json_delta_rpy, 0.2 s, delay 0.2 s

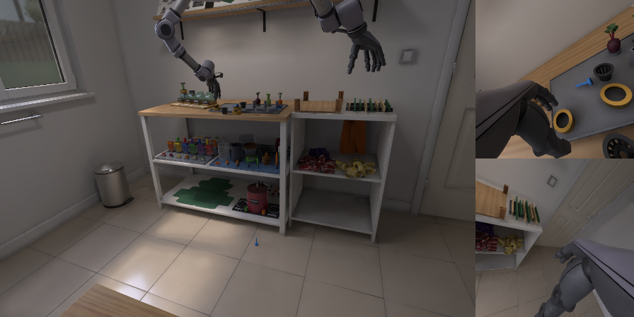R 354 -517 1130, 0 0 -100, 100 0 0, 96, tips 15 -12 123, 26 105 124, 5 106 125, -16 106 122, -40 102 103. L 114 385 954, 0 0 -100, -59 -81 0, 66, tips 15 -6 125, 24 -87 126, 5 -87 126, -11 -40 66, -27 -38 59. Base. Camera -536 -1229 1206, 40 84 -37, 89 -45 -6

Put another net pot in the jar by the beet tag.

{"left": {"position": {"x": 2.3, "y": -26.9, "z": -6.8}, "rotation": {"roll": -0.1, "pitch": 0.3, "yaw": -4.0}}}
